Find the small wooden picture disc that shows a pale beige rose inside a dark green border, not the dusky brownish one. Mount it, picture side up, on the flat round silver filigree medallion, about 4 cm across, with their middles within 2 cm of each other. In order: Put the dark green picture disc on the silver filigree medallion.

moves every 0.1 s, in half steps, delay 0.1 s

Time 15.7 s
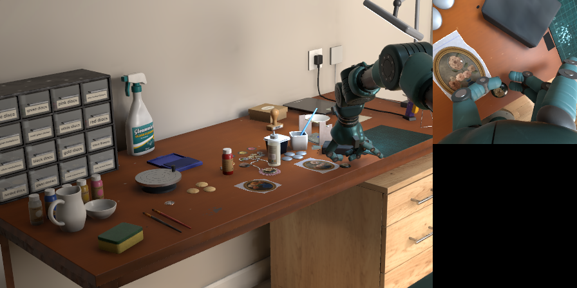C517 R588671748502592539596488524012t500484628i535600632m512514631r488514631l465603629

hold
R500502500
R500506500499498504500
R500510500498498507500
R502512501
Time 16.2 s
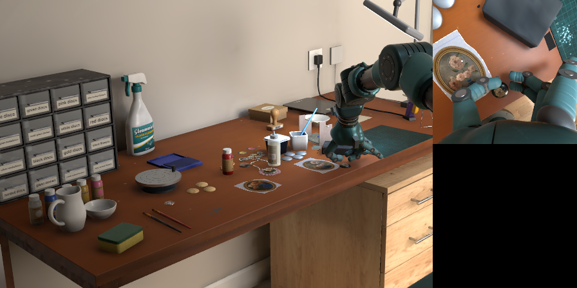C517 R588671748501592539596488524012t500484628i535600632m512514631r488514631l465603629

R500512500
R500512500
R500500500
hold
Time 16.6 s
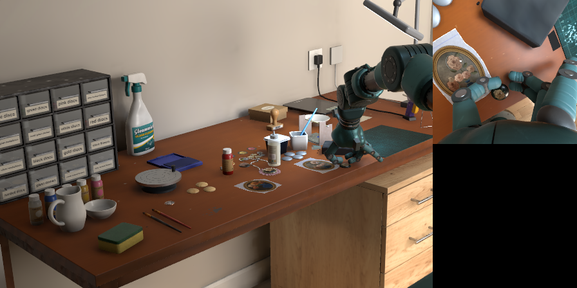C517 R588673748499592539596491525012t500484628i535600632m512514631r488514630l465603629

hold
hold
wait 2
R496500493
R492500483
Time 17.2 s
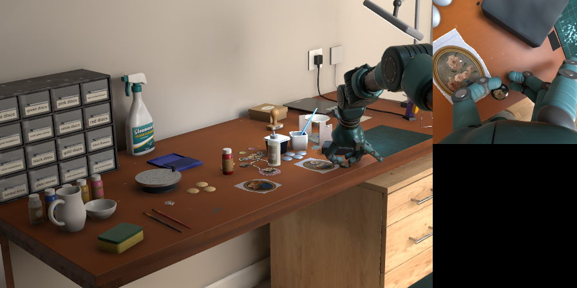C517 R588673748499592538596491525012t500484628i535600632m512514631r488515631l465603629

R487500472r500499500
R486500466
R486500466
R489498472
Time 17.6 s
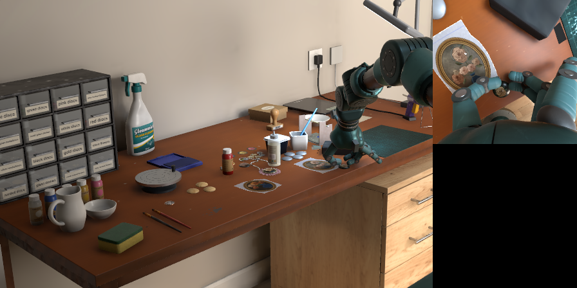C517 R586673744499592538597491524012t500484628i535600632m512514631r488514630l465603629

R491500481
R495498489t500498500m500502499r500502500
R497492495t500497500m500503499r500503500
R500484500t500498500m500502500r500502500
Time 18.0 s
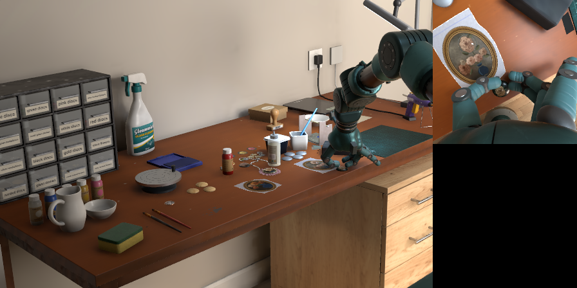C517 R584673739499592539596491525012t500484628i535600632m512514631r488514631l465603629

R500484500496494499500t500496500m500504500r500504500
R502488500489488498500t500493500m500507500r500507500
R502492493483480496500t500490501m500510500r500510500
R502492489476476495500t500490501m500509500r500509500
